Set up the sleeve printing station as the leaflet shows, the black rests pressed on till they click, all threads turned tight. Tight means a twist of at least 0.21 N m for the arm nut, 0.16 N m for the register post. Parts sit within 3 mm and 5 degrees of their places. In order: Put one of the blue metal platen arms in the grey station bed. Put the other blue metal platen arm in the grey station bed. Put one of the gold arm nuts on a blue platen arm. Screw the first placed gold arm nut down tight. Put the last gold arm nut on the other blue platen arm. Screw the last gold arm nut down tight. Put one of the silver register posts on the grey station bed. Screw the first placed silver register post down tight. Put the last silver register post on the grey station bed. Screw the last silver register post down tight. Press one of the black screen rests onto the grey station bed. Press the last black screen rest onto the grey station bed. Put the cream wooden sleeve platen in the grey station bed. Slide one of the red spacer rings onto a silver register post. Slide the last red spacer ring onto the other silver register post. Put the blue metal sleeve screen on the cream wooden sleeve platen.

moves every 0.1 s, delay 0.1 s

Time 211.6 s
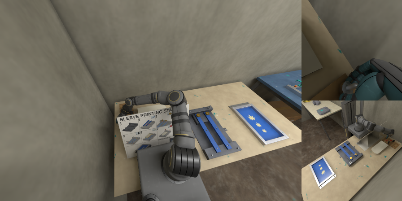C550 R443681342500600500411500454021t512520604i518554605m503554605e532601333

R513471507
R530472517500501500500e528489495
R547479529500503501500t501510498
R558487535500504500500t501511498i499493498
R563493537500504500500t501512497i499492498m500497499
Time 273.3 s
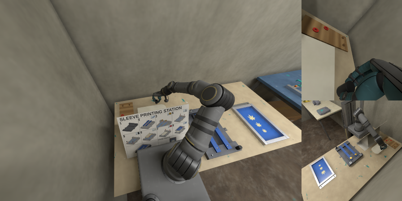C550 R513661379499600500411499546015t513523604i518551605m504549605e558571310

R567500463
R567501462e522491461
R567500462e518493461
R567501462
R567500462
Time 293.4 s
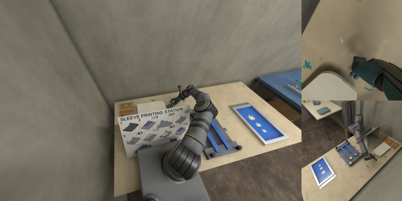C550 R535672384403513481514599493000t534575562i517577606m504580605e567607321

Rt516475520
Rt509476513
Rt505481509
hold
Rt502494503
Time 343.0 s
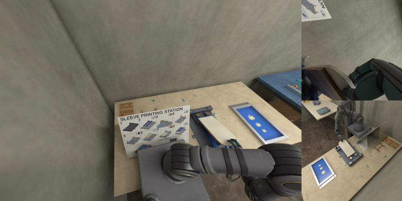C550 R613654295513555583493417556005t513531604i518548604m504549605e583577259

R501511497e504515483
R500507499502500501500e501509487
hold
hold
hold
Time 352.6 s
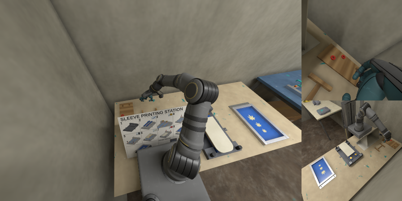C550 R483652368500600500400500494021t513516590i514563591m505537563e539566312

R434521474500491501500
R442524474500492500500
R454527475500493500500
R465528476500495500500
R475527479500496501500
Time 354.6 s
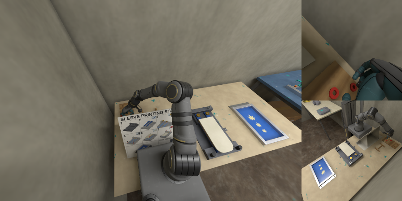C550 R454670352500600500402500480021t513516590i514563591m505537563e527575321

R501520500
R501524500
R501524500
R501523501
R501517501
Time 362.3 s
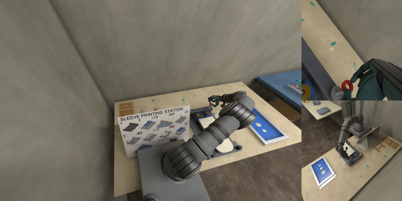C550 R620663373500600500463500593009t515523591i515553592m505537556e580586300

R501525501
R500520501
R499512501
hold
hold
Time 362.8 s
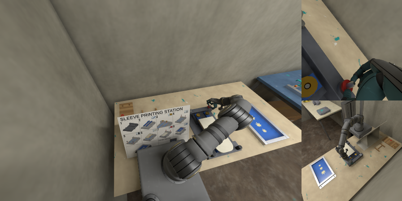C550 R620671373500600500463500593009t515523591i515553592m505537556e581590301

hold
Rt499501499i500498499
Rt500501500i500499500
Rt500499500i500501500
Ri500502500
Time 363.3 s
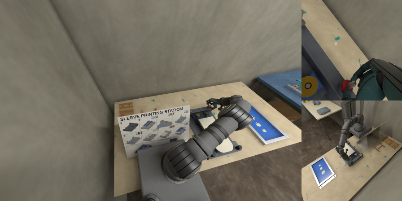C550 R620671373500600500463500593009t515523591i515553592m505537556e581590301

Rt500498500i500503500
R500500500t500497500i500503500
Rt499494500i499506500m500500501
Ri499507500m500499503
Rm500499504
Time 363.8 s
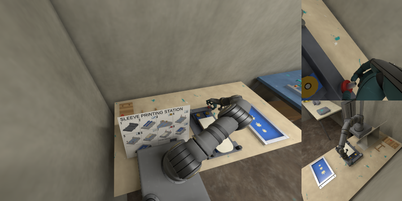C550 R620671373500600500463500593015t514520591i515557592m505537556e581590301

Rm500499504
Rm500500503
hold
R499498500
R499486501m500500501
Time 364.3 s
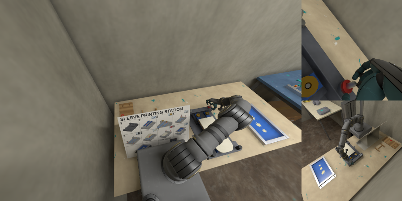C550 R620671373500600500463500593021t514516591i514563592m505536562e581590301

R496471502500499500500
R481461509500495500500
R463458517500490500500
R446460524500485500500
R437464525500483500500
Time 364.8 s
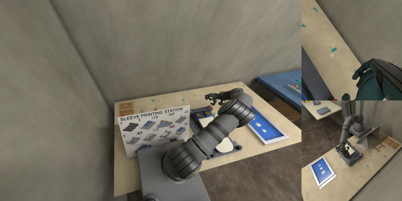C550 R609655378501600500454500589021t514516591i514563592m505536562e575580302

R431471521500482500500
R427477515500482501500
R424483508500482501500
R422488502500483501500
R421492499500483500500
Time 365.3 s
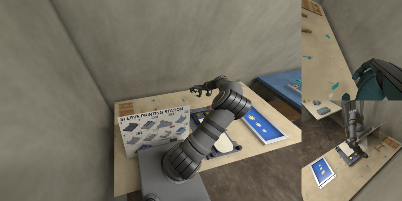C550 R576645384500600500431500572021t514516591i514563592m505536562e564569302

R422494497500483500500
R422495496500483500500
R421495496500483501500
R421497494499483501500
R422499493499484500500
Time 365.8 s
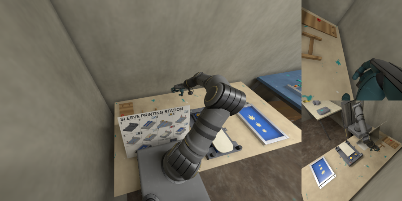C550 R541643383500600501414500552021t514516591i514563592m505536562e554562302

R423503490500485500500
R423505487500486500500
R424509485500487501500
R424511483500487501500
R425513482500488501500
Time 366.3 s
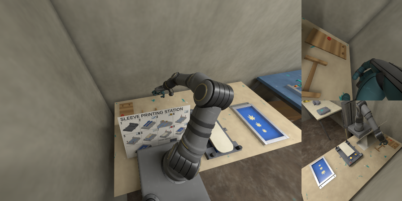C550 R506646377500600500405500532021t514516591i514563592m505536562e545561305

R425514481500488500500
R426514481500489500500
R426514480500489500500
R426514480500489500500
R427515481500489501500
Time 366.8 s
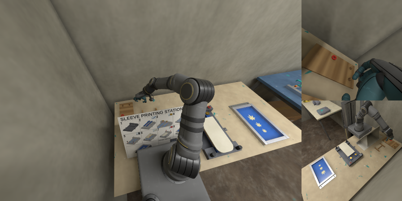C550 R472652368501600500401501514021t514516591i514563592m505536562e534564312

R431519482500489501500
R438522484500490501500
R449526487501492500500
R460528490501494500500
R471527493500496500500
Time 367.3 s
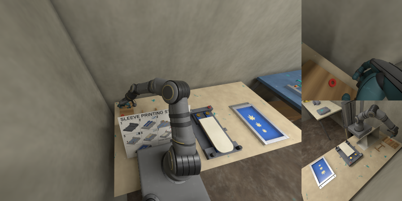C550 R445663361501600500400501499021t514516591i514563592m505536562e520574320

R479523495500497501500
R488514497
R495506499
hold
hold
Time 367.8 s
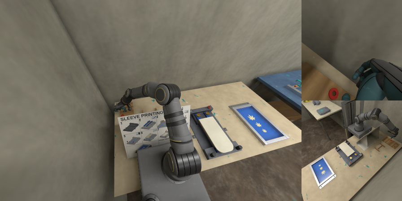C550 R439669360500600500400500497021t514516591i514563592m505536562e516579322

hold
hold
R502499500
hold
R502499500
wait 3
R500502500
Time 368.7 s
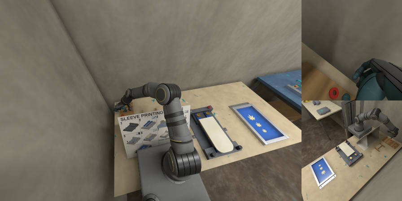C550 R440669360500600500400500497021t514516591i514563592m505536562e516579322

R500505501
R500510501
R500515501
R500520500
R500523500
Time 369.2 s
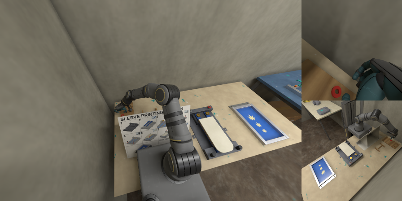C550 R439675360500600500400500497021t514516591i514563592m505536562e515582324

R501524500
R501522500
R501517500
R501510500
hold
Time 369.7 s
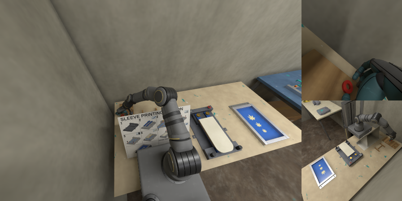C550 R439684360500600500400500497021t514516591i514563592m505536562e515588327

hold
R500500500
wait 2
Rt500503500i500497500
Rt501506500i501495500
hold
Ri501495500
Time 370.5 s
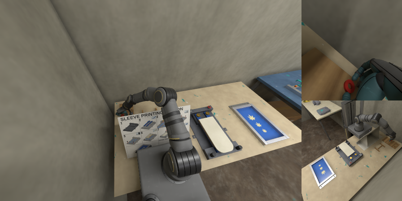C550 R439684360500600500400500497016t514519591i514559592m505536562e515588327

Ri500495500
Ri500495500
Rt500502499i500495500
Ri500497500
Rt500501499i501498499m500500499
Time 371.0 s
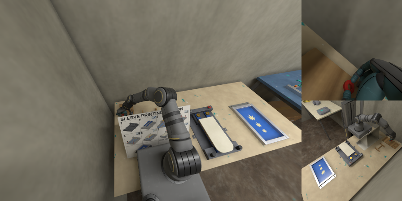C550 R439684360500600500400500497010t514522591i515553592m505536562e515588327

Rt500502499i501497498m500500497
hold
Rt500504499i500495499m500500497
Rm500500497
Ri500495498
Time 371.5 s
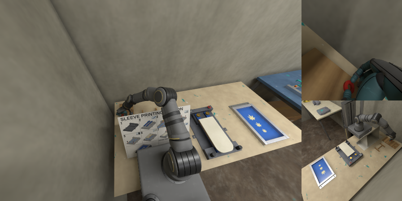C550 R439684360500600500400500497009t514523591i515553592m505536559e515588327

Ri501495498m500500497
R501501501
hold
Rm500501498
R501499500
R501487500
R502472501
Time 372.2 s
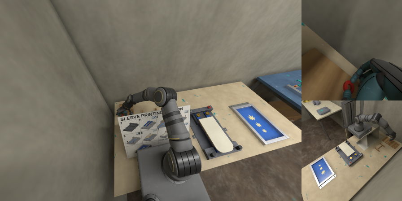C550 R439683360500600500400500497010t515523591i515553592m505537554e515587327

R511456503
R523448505
R540450509
R553456512e532468482
R563463515
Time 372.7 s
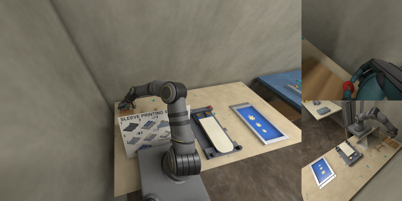C550 R451662363500600501400500497010t515523591i515553592m505537554e524573320

R566467516
R569473517
R570477517
R572483517
R572486518
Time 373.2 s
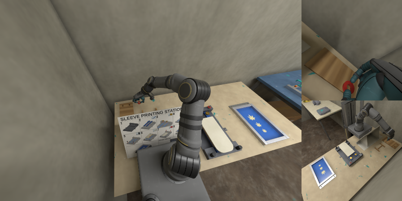C550 R482650370500600501400500497010t515523591i515553592m505537554e539566313

R573489518
R573490518
R573492517
R573493515
R573496510
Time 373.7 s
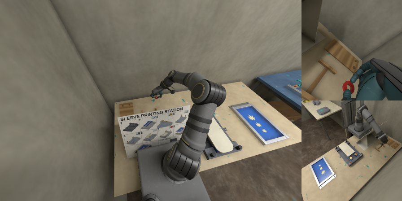C550 R511646377500600500400500497010t515523591i515553592m505537554e548567311

R574499505
R574504497
R573508489
R571512482
R568514478
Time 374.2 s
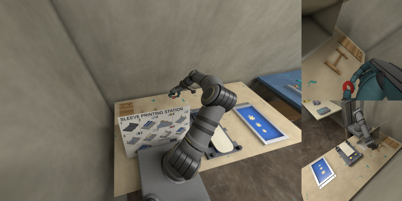C550 R548648376500600501400500497010t515523591i515553592m505537554e561572308

R562517476
R556519477
R546521480
R537522483
R528522487
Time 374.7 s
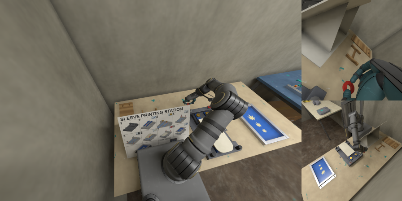C550 R571656367499600500400499497010t515523591i515553592m505537554e569576305

R521519490
R512512494
hold
hold
hold
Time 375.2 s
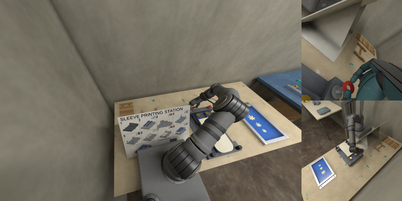C550 R578662363500600500400500497010t515523591i515553592m505537554e573580305

hold
hold
R499500501
R498500501
hold
R499500500
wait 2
R500505500
R500511500
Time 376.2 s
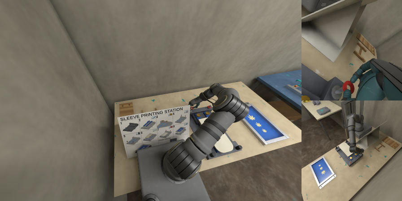C550 R577662363500600500400500497010t515523591i515553592m505537554e573580305

R500520499
R500524500
R500520500
R500511500
R500504500
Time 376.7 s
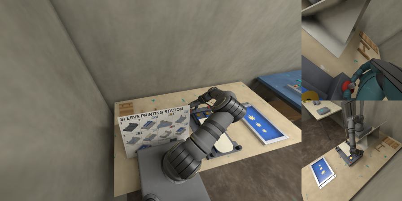C550 R578671363500600500400500497010t515523591i515553592m505537554e574584306

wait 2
Rt501503499i501496499
Rt500501500i500499500
Rt500499500i500501500
Rt500498500i500502500
Rt500497500i500503500
Rt499495500i499507500m500499502
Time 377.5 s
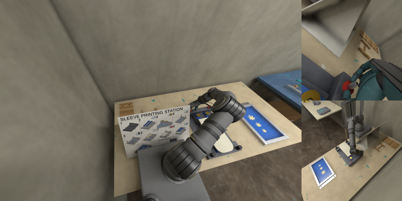C550 R578671363500600500400500497011t515522591i515554592m505537554e574584307

Rt499493500i499509499m500500505
Rt499495499i499508499m500499506
Rm500500505
Rm500500504
hold
Rm500500503
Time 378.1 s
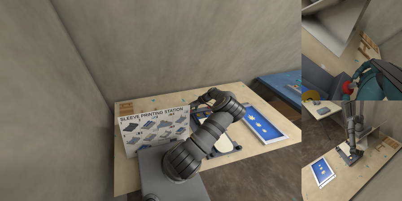C550 R578671363500600500400500497023t514515590i514564591m505537562e574584307

R499499500
R499491500
R500480500
R500469500
R500463500m500500499
R499464500
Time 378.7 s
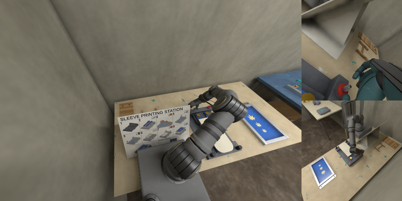C550 R578665363500600500400500497023t514515590i514564591m505536563e573581305

R499468500
R499480500
R500490501
hold
hold
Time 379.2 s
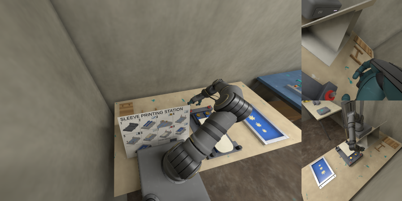C550 R577653363500600500400500497023t514515590i514564591m505537562e571576303

hold
Rt501501504i503492504m499494505
Rt501516504i503493506m499498509
Rt502530500i503495506m499508516
Rt503535494i501502505m500511517
Rt503525495i501506505m500514517
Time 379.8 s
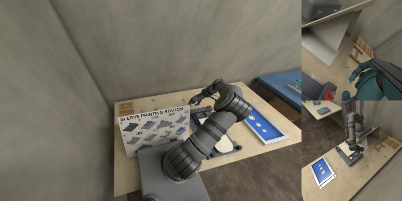C550 R577653363500600500400500497007t514527594i517558597m504535571e571576303

Rt502513498i500507505m500517514
Rt501504502i500508504m499520513
Rt500500503i500508503m499522510
Rt499498504i500509502m499517508
Rt499496506i500509502m500513506
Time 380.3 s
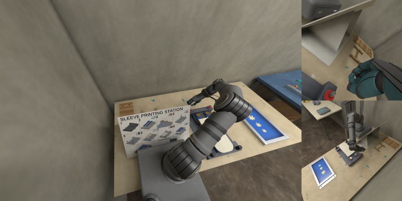C550 R577653363500600500400500497001t517551592i517569604m504561595e571576303

Rt498495506i500509501m500510505
Ri500508500m500509505
Rm500509504
Rm500507503
B493496500
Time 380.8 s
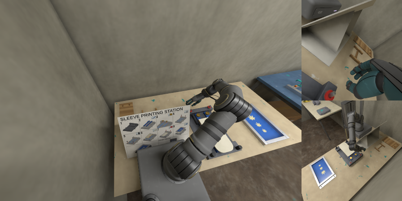C550 R577653363500600500400500497022t515546599i517582605m503579604e571576303

B482490500
B470482500
B460477500
B452473500
B449471500
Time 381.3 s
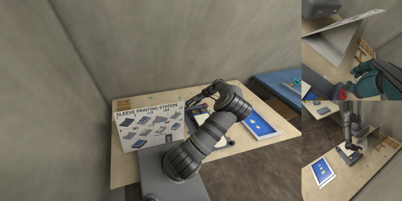C550 R578653363500600500400500497025t515546599i517582605m503583605e571576302

B449470500
B452472499
B459476499
B469482500
B480489500
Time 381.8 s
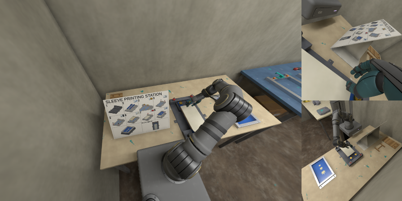C550 R577653364500600501400500497025t515546599i517582605m503583605e571576303

B492495500
B499495500
B501489500
B500481500
B499473500
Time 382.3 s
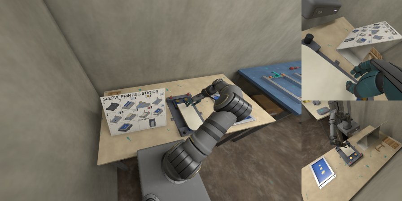C550 R578653363500600500400500497025t515546599i517582605m503583605e572576303

B498466500
B498460500
B499454500
B499448500
B498442501
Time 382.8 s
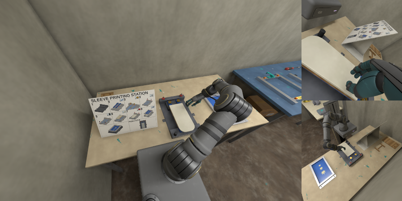C550 R578653363500600500400500497025t515546599i517582605m503583605e574576304

B497438501
B498435500
R500500500 B498432500
B498430500
B497429500
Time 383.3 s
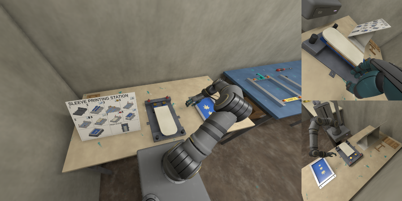C550 R578653363500600500400500497025t515546599i517582605m503583605e571576303

B497428500
B498429500
B498430500
B498432500
B498435500
